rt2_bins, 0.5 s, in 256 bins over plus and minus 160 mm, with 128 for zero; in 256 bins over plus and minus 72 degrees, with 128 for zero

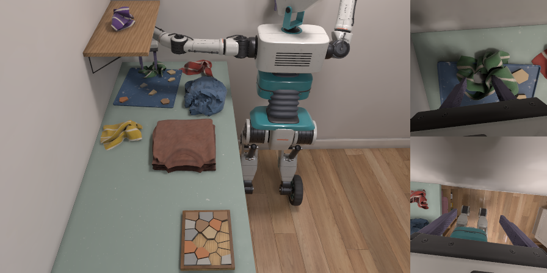R 369 -30 374, 0 0 -100, 0 -100 0, 128. L 269 768 39, 0 0 -100, 14 -99 0, 70. Base. Camera -1480 369 1060, 74 2 -67, 3 -100 0

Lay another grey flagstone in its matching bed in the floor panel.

0 128 128 128 128 128 128 0 128 128 116 128 127 128 195 128 128 128
